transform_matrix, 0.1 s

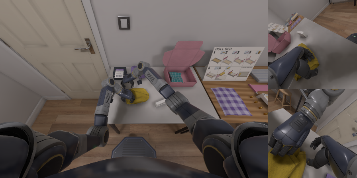R 552 49 855, 0 0 -100, 1 100 0, 42, tips 14 18 124, 24 75 125, 6 75 125, -9 41 66, -21 39 59. L 439 51 808, 0 0 -100, 9 100 0, 37, tips 15 -21 124, 21 -73 125, 4 -73 125, -13 -74 121, -27 -75 110. Base. Head 0 56. Camera 105 0 1487, 56 0 -83, 0 -100 0
right matrix: -1.000 0.008 -0.001 0.552 0.008 1.000 0.001 0.049 0.001 0.001 -1.000 0.855; gripper: 0.042; thumb: 0.014 0.018 0.124; index: 0.024 0.075 0.125; middle: 0.006 0.075 0.125; ring: -0.009 0.041 0.066; little: -0.021 0.039 0.059
left matrix: -0.996 0.090 0.002 0.439 0.090 0.996 0.000 0.051 -0.002 0.000 -1.000 0.808; gripper: 0.037; thumb: 0.015 -0.021 0.124; index: 0.021 -0.073 0.125; middle: 0.004 -0.073 0.125; ring: -0.013 -0.074 0.121; little: -0.027 -0.075 0.110
base: 0.000 0.000 0.000
head: 0.000 0.978

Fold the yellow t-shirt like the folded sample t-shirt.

right gripper: 0.043; thumb: 0.015 0.018 0.124; ring: -0.010 0.041 0.066; little: -0.021 0.039 0.060
left matrix: -0.996 0.088 0.002 0.439 0.088 0.996 0.000 0.051 -0.001 0.001 -1.000 0.803; thumb: 0.015 -0.022 0.124; index: 0.021 -0.072 0.125
